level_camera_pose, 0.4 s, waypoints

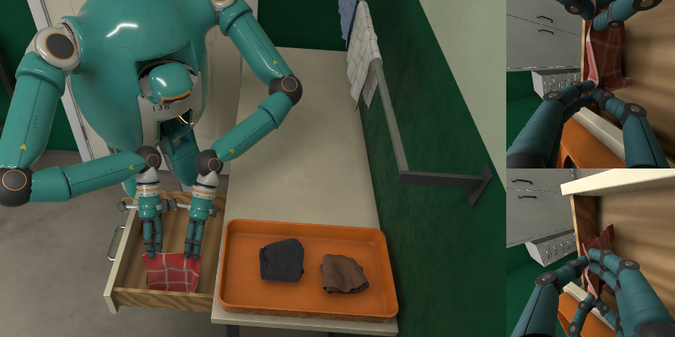R -215 962 613, 7 78 -62, 4 62 78, 0, tips 0 -10 146, 12 4 147, -12 4 148. L -113 961 608, -15 71 -69, 3 70 71, 0, tips 0 10 145, 12 -3 146, -12 -3 144. Base. Camera 1760, 3 72 69, 100 -4 0
R446740403507578438504562578000t500500500i500500500m500500500 L472740402485571431503570571000t500500500i500500500m500500500 B500500500

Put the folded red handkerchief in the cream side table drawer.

R441759432508586450505550586000t500523487i500483491m500481490 L467759431486581443504558581000t500480489i500517491m500512494
